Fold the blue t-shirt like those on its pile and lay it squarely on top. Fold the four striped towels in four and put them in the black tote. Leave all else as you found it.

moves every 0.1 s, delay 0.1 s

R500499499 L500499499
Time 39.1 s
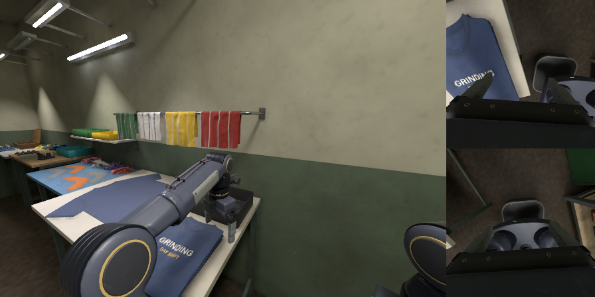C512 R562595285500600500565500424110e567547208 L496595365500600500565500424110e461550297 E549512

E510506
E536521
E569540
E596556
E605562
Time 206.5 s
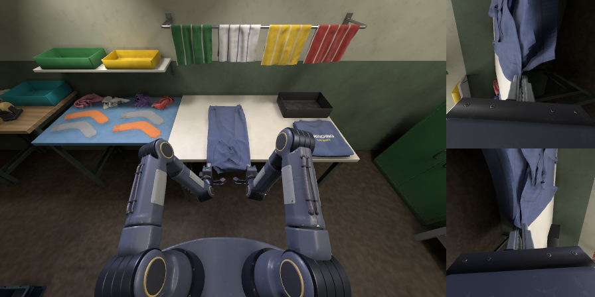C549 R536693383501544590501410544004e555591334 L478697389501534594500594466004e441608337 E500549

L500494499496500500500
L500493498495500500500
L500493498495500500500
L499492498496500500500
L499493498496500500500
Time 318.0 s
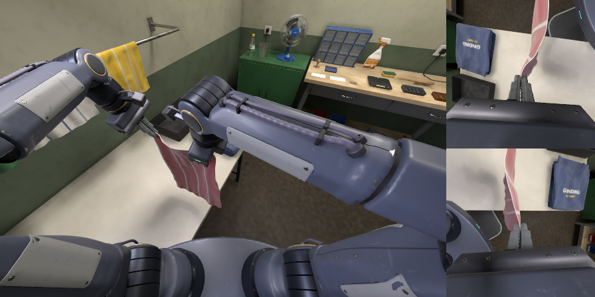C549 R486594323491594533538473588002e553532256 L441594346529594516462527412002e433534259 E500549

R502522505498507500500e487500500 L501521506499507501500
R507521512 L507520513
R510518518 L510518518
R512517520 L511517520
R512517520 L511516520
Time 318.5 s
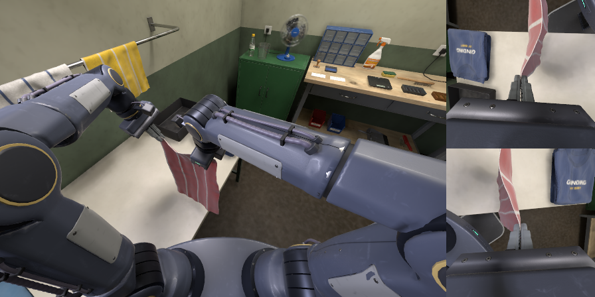C549 R489605331493595531544475586002e548532258 L444605353530595512456525414002e444534271 E500549

R511516519501500500500 L511515519
R511515520 L512515519502500499500e516506523
R512514520501500500500 L512514521
R513514522502500500500 L512514522
R513514522 L512514522501500500500
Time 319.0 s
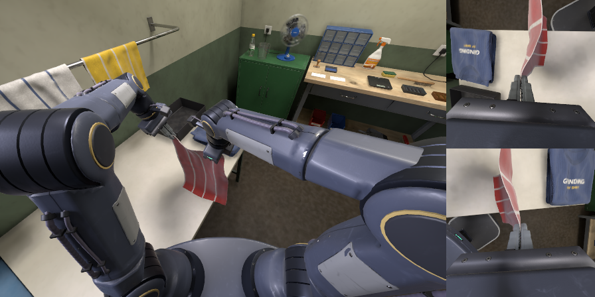C549 R495613342493594533544473586002e544533264 L451614365530594514456527414002e452538284 E500549

R512514521501500499500 L512514522
R512513521501500499500 L512513521502500499500
R511513521 L511513520
R512514521501500500500 L512514521
R512515521502500500500 L512515521501500500500e511514522
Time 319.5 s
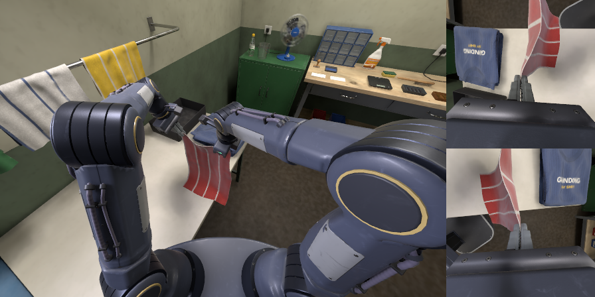C549 R502622354494594534543472586002e540534272 L457622377531594515456528415002e457543295 E500549

R511516521 L511516521e510514521
R511516520 L511515520502500499500e508514520
R511516519501500499500 L511515519
R511516519 L511516519
R511516520501500500500 L511517520501499500500
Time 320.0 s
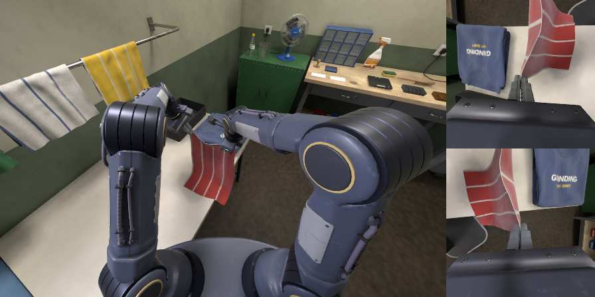C549 R508631366495593536543470585002e537538282 L463631389532593517456530415002e461552306 E500549

R511516520 L510517520
R511517519502500500500 L511517519502500499500
R510518519 L511518519
R510518519 L510517519
R511518519501501499500 L510517519501500500500
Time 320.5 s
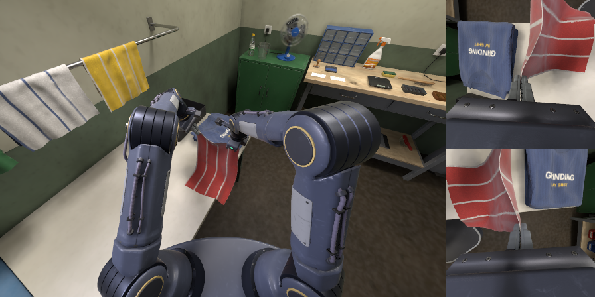C549 R513641377495593537543468585002e536543293 L469641400533593518457532415002e463561316 E500549

R511518518 L510518518
R510518517501500500500 L511518518
R509518518 L510518518502500499500e504525516
R509517517501500500500 L509517516
R508514514 L507514513
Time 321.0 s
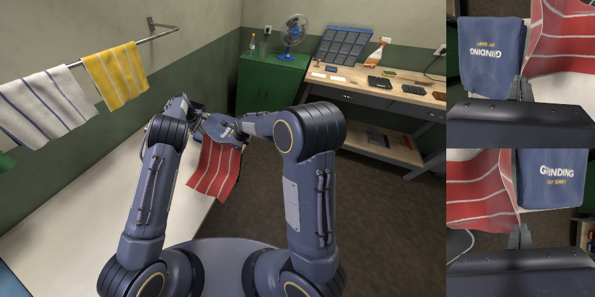C549 R519651387496592538543467584002e536550303 L474651410533592520457533416002e464573324 E500549

R505510510 L506510510
R504508506501500499500 L504508507501500500500
R503504503 L502504504
L501501500
hold
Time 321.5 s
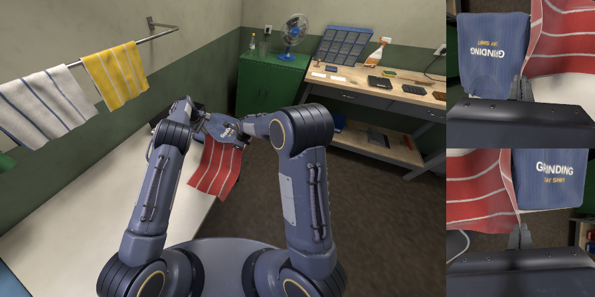C549 R521655391497592539542466584002e536553307 L476655414533592520457534416002e465578327 E500549

R500499499
Re496501501
hold
L500499499
hold
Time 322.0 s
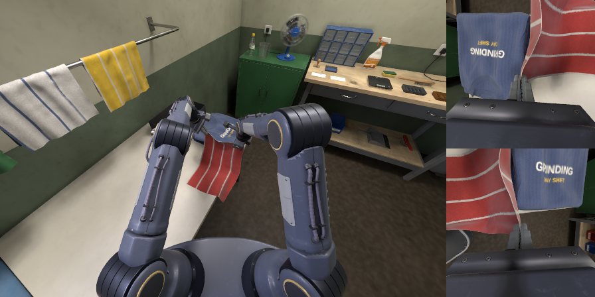C549 R521655391497592539542466584002e535553307 L476655414533592520457534416002e465578327 E500549

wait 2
R498499493 L498498493
R496498487501500500500 L496497487501500499500
R494497480 L494496480
R493497476502500500500 L492497476
R492498476502501499500 L492498476501500500500
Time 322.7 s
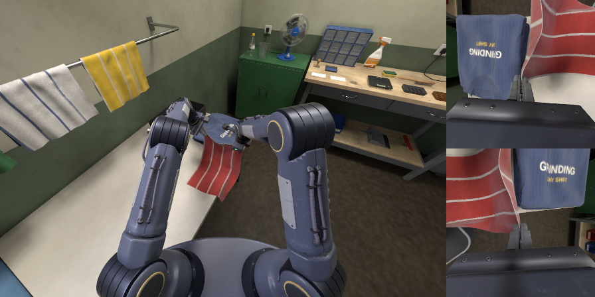C549 R519655385497591540542465584002e533549302 L474654408534591521458535417002e464570322 E500549

R492499476 L492499476502500499500e499482487
R491499476501500499500 L492499475
R492500476502500499500 L492499476502500499500
R492502476503500498500 L493502476503501499500
R492505476504500498500 L493505476504501498500
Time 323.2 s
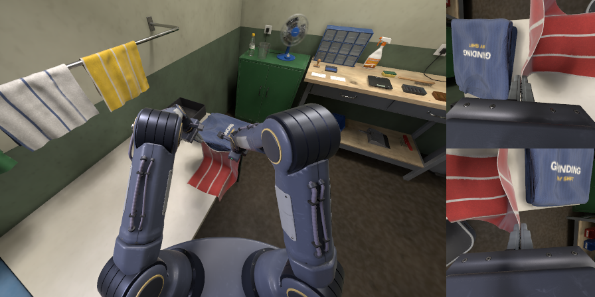C549 R514655373499590544542461582002e526545292 L469654395536590525458539418002e461559314 E500549

R493508477504500498500 L493507477504500498500
R494509478504500498500 L492509477503500498500
R494510478504500498500 L493511478503500498500
R494511479504500498500 L493512479504500498500
R493513479504500498500 L494512479504500498500e473495495
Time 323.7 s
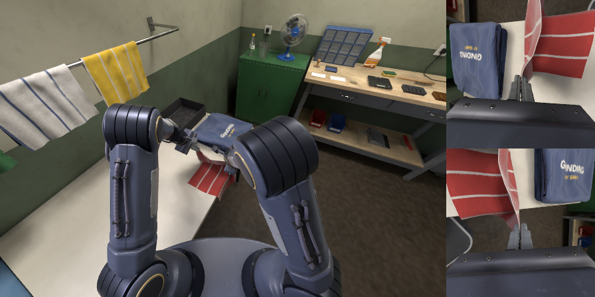C549 R510659361502587550540453579002e513547283 L465659384539587531460546421002e452553310 E500549

R493513480504500498500 L494513480504500498500e460497496
R494514481504500498500 L493515481504500498500e443503496
R495515482504500498500 L493515482504500498500e434510495
R495516483504500497500 L494515483504500498500e434517494
R495517483504500498500 L496516483504500498500e440523495
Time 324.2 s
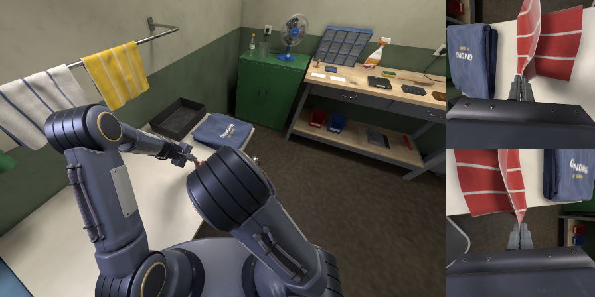C549 R507667351505582557538446575002e496555274 L462668374542583537462553425002e423557307 E500549

R495519483505500498500 L496517484505500497500e444528495
R495519485505500498500 L496518485505500497500
R495519485504500498500 L495519486504500498500
R495519486504500498500 L496519487504500498500
R495519487504500498500 L496519487504500498500
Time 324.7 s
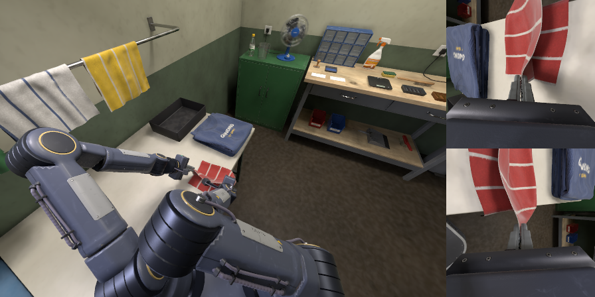C549 R504678343509577563536439570002e480570264 L459678366546578543464561429002e398573304 E500549

R495520488503500498500 L496519487504500498500
R496518490503500499500 L497517489504500498500
R497515492502499499500 L498515491503500498500
R498512493502500499500 L498512493502500499500
R498508495 L499508496
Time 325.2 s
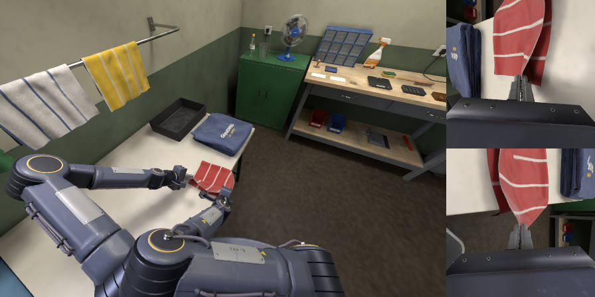C549 R501688338511573567534434567002e472585255 L457688361548573548466566433002e384589300 E500549

R500504497 L500504497
hold
hold
hold
hold
R499500498 L499499499
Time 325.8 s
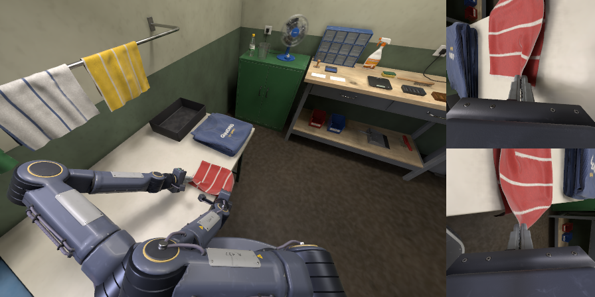C549 R501689337511573568534433566002e471586254 L456689360548573548466567433002e384590300 E500549

R498500498 L498499498501500500500e499499498
R497500497 L497500497
R497500497 L497500497
R497500497501499500500 L498500497
R497499498 L498499498
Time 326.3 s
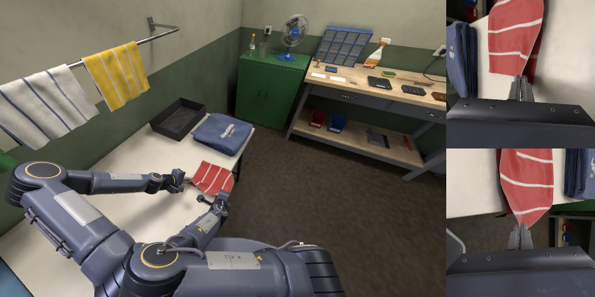C549 R499690336511573568534433566002e471587251 L455690359548573549466567434002e383590299 E500549

L499499498
hold
R501500499
hold
hold
hold
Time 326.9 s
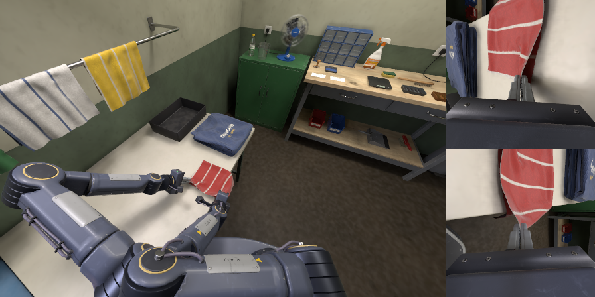C549 R499690336511572568534433566002e471588250 L454690359548573549466567434002e382590298 E500549

hold
hold
hold
R501499500500500500520 L500499499500500500520
hold
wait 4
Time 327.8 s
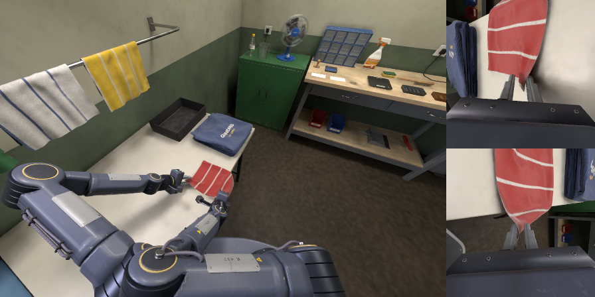C549 R499690336511572568533433566022e471587251 L454690359548573549466567434022e382590298 E500549

hold
hold
hold
hold
hold
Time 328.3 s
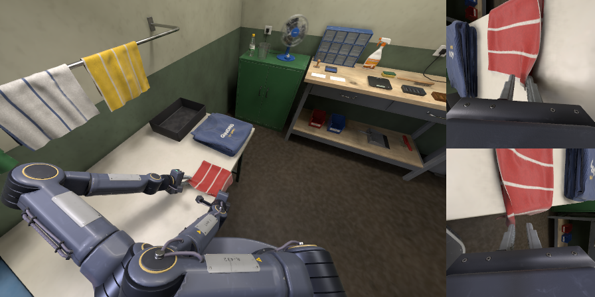C549 R499690336511572568533433566022e471587251 L454690359548573549466567434022e382590298 E500549

hold
R498498493499500500504 L499497494500500500504
R495495487498500501511 L496495488498500501511e502487495
R494489485495501502500 L493489485496500502500e511471496
R494483485493501504516 L493483487493500504516e519460497
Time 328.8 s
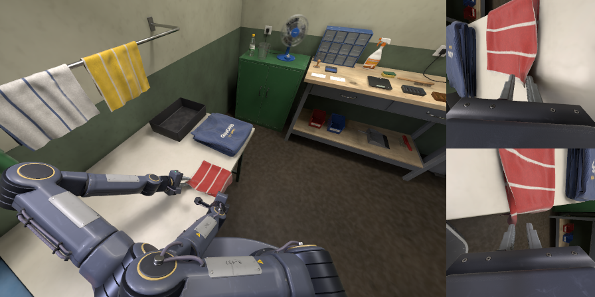C549 R497687332510575565535436568026e474582249 L452687355547575547465565432033e384584297 E500549

R494479489491500505500 L493479490491500505500e526455497
R495476493490500505503 L493475494490500505504e531454497
R497474496490500505500 L494474498490500505500e534457496
R499473497491500505503 L495473500490500505500
R500473499491500504500 L497472501491500505500
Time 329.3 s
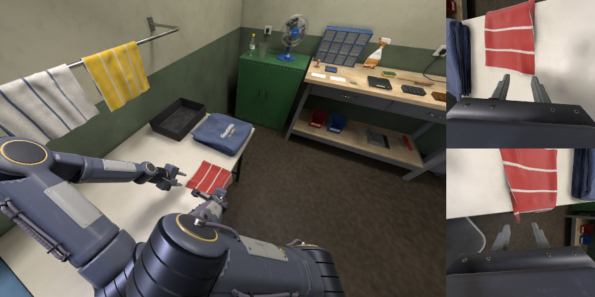C549 R494674328502586551540453578044e491556258 L448674352540586532460548422042e401560294 E500549

R502474501491500504503 L497473502491500505505
R503474503492500505500 L498474504491500504500
R504475503492500504500 L500474506492500504500
R504477504493500504500 L501477506493500504500
R504481504494500503503 L502481506494500503503
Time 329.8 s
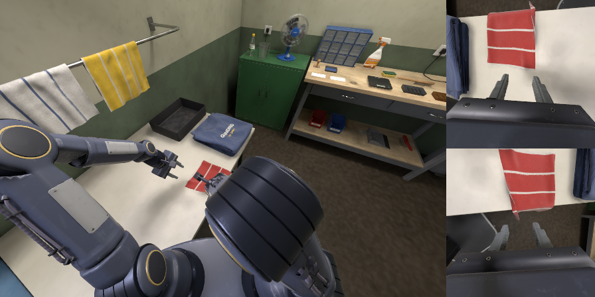C549 R495661330495593537543469585047e513541267 L447661355533593518457532416047e413550291 E500549

R504487504495500502500 L502486505495500503500
R503490503497500502500 L501490503497500502500
R502494501 L501494501499500501500
R501498499
hold
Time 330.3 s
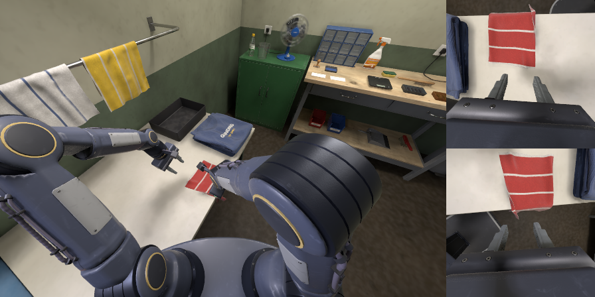C549 R496656332493594532543474586050e521539269 L447656357530594513456526414050e415549291 E500549

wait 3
L501500500
hold
L501500499
hold
hold
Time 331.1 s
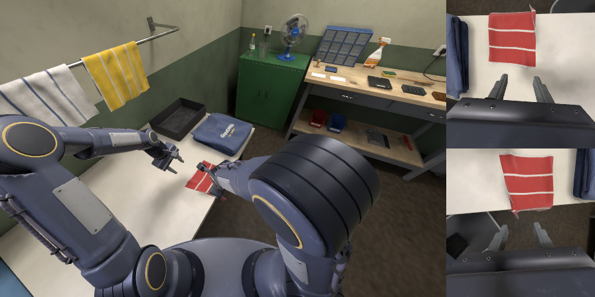C549 R496656332493594532544474586050e521539269 L447657357530594514456526414050e415549292 E500549

hold
B500499502
B499494507
B497486515
B496478523
B495472530
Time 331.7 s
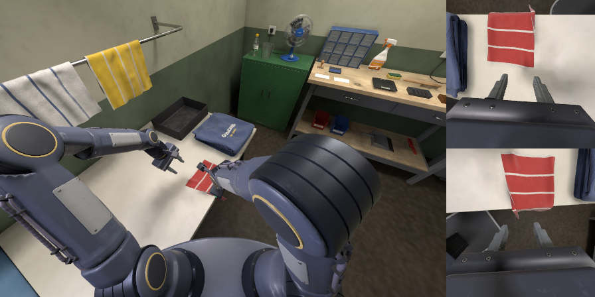C549 R497656332493594532544474586050e522539269 L448657357530594514456526414050e416549292 E500549

B494465537
B493459544
B492452552
B491447558
B491444561
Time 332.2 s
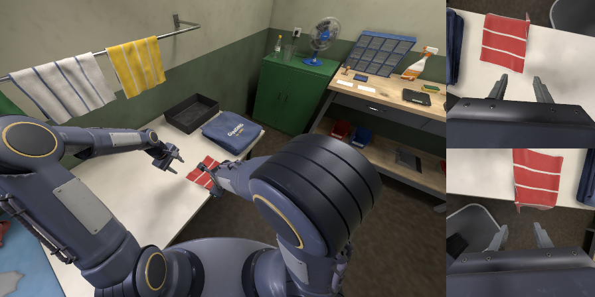C549 R496656332493594532544474586050e521539270 L447656357530594514456526414050e416549292 E500549

B491439566
B491436569
B491433572
B490429577
B490430576
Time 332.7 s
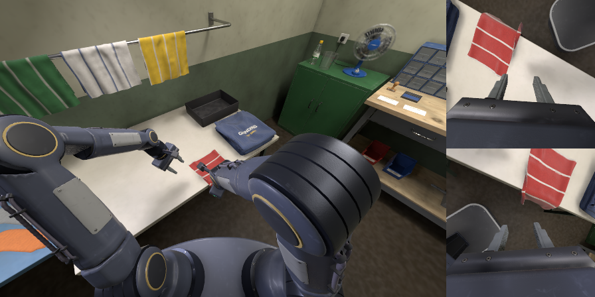C549 R496656332493594532544474586050e521539270 L447656357530594514456526414050e416549292 E500549

B490428577
L501499500 B491429576
B491430576
B491434572
B490435571
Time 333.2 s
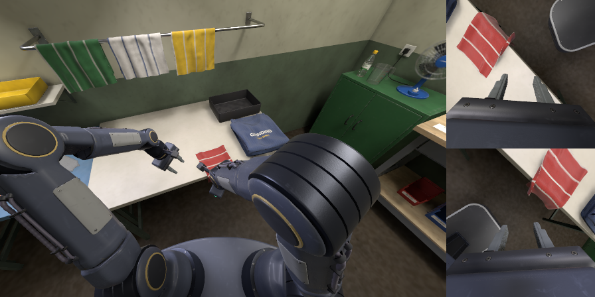C549 R496656332493594532544474586050e521539270 L447656357530594514456526414050e415549292 E500549

B491438567
B491442563
B492448557
B493453551
B493458545
